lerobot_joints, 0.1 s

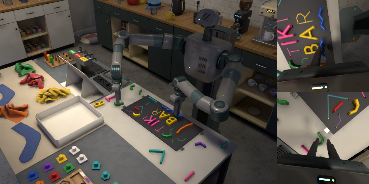R joints 99 49 -115 98 -87 71 -82, 616 -331 54, 0 0 -100, 77 63 0, 35. L joints 79 27 -91 133 -102 92 13, 405 70 60, 1 0 -100, -100 4 -1, 17. Torso joints 637. Base. Camera 1480 905 1171, -54 -62 -57, -75 66 -1
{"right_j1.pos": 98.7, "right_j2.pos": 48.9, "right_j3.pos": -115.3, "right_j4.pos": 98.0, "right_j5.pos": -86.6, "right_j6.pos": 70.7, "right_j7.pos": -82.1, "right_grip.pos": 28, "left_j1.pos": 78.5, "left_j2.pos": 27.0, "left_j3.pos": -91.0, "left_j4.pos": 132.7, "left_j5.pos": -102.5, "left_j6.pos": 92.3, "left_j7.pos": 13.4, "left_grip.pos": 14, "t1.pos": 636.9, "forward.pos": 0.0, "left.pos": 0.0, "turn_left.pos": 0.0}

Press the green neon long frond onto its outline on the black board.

{"right_j1.pos": 97.7, "right_j2.pos": 49.2, "right_j3.pos": -115.4, "right_j4.pos": 96.6, "right_j5.pos": -87.2, "right_j6.pos": 70.0, "right_j7.pos": -87.8, "right_grip.pos": 28, "left_j1.pos": 77.0, "left_j2.pos": 26.4, "left_j3.pos": -92.0, "left_j4.pos": 134.6, "left_j5.pos": -104.1, "left_j6.pos": 92.5, "left_j7.pos": 16.0, "left_grip.pos": 5, "t1.pos": 637.0, "forward.pos": 0.1, "left.pos": 0.1, "turn_left.pos": 0.0}
